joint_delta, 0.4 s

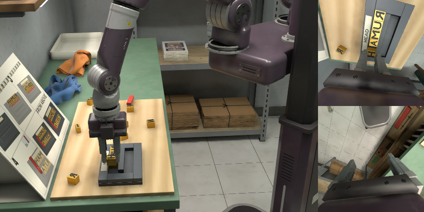R joints -15 8 30 121 0 21 15, 330 -115 200, 0 0 -100, 0 100 0, 94. L joints 83 47 24 85 -1 24 57, 110 607 76, 0 0 -100, -65 -76 0, 25. Torso joints 799. Base. Camera -659 1137 675, 66 -61 -44, -69 -73 -2

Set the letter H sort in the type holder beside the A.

L501509504496500491499486 B500500500
